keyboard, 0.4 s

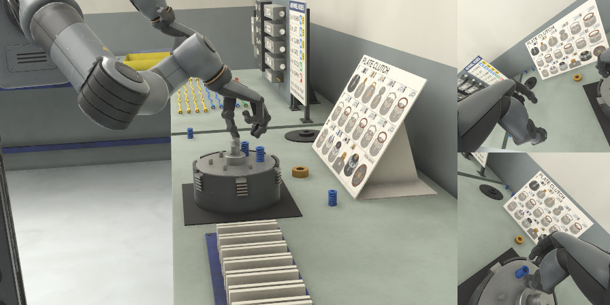R 25 346 1283, 4 100 -1, 94 -3 35, 31, tips 17 23 123, 26 70 125, 6 71 124, -13 40 67. L -105 229 1466, 0 100 0, -85 0 -52, 35, tips 17 -11 124, 27 -81 125, 6 -44 75, -13 -40 67. Base. Camera 493, -1 29 96, 100 4 0

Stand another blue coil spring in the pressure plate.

R> d72 r8 s39 j1
